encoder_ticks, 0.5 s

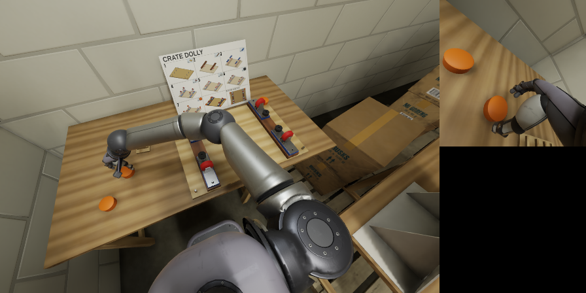R joints 89 -2 77 72 -99 -43 20, 494 232 54, -1 -1 -100, 51 86 -1, 65, tips 12 1 104, 20 78 105, 5 78 105, -8 34 56. Torso joints 733. Base. Head -23 57. Camera 115 -27 592, 50 -21 -84, -39 -92 0
3058,2030,2929,2870,918,1563,2280,65,12,1,104,20,78,105,5,78,105,-8,34,56,733,0,0,2048,1788,2699

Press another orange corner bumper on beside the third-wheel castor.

3048,2025,2918,2864,909,1578,2285,64,12,1,104,20,78,105,5,78,105,-8,34,55,733,0,0,2048,1788,2699
